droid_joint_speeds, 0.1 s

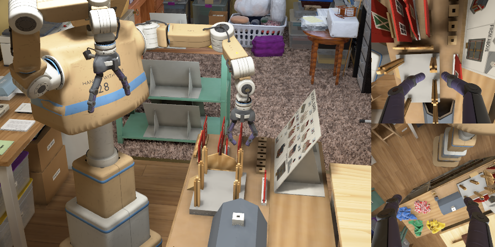R joints 158 18 -126 93 -84 61 57, 336 -234 535, 0 0 -100, 0 100 0, 126, tips 0 -74 146, 0 74 147. L joints 95 32 -111 75 -73 10 -16, 453 309 186, -1 -1 -100, 87 49 -2, 33, tips 0 25 146, 0 -24 146. Torso joints 620. Base. Camera 1390 -1187 1181, -56 69 -46, 78 62 -1

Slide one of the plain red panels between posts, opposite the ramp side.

[0.00, 0.00, 0.00, 0.00, 0.00, 0.00, 0.00, 0.00, 0.000, 0.000, 0.000, 0.000, 0.000, 0.000, 0.00, 0.01, 0.01, 0.04, -0.01, -0.01, 0.03, 0.74, 0.000, 0.000, 0.000, 0.000, 0.000, 0.000, 0.000, 0.000, 0.000, 0.00]
